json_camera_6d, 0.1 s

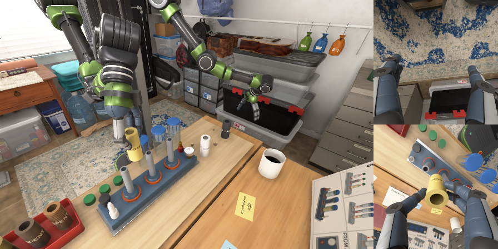R -144 36 440, 1 81 59, 5 -59 81, 29, tips 0 -23 145, 12 23 146, -12 23 146. L 393 -76 1108, 0 81 59, -55 -49 68, 126, tips 0 75 145, 12 -74 147, -12 -74 147. Base. Camera 1383, -1 -81 -59
{"right": {"position": [-0.144, 0.036, 0.440], "rotation": [-0.999, -0.019, 0.045, 0.047, -0.589, 0.807], "gripper": 0.029, "thumb": [0.000, -0.023, 0.145], "index": [0.012, 0.023, 0.146], "middle": [-0.012, 0.023, 0.146]}, "left": {"position": [0.393, -0.076, 1.108], "rotation": [-0.835, 0.327, -0.442, -0.550, -0.489, 0.677], "gripper": 0.126, "thumb": [0.000, 0.075, 0.145], "index": [0.012, -0.074, 0.147], "middle": [-0.012, -0.074, 0.147]}, "base": [0.000, 0.000, 0.000]}

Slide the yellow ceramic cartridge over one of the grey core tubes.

{"right": {"position": [-0.169, 0.052, 0.425], "rotation": [-0.999, -0.020, 0.044, 0.047, -0.586, 0.809], "gripper": 0.014, "thumb": [0.000, -0.015, 0.143], "index": [0.012, 0.015, 0.144], "middle": [-0.012, 0.016, 0.145]}, "left": {"position": [0.393, -0.076, 1.108], "rotation": [-0.835, 0.327, -0.442, -0.550, -0.489, 0.677], "gripper": 0.126, "thumb": [0.000, 0.075, 0.145], "index": [0.012, -0.074, 0.147], "middle": [-0.012, -0.074, 0.147]}, "base": [0.000, 0.000, 0.000]}
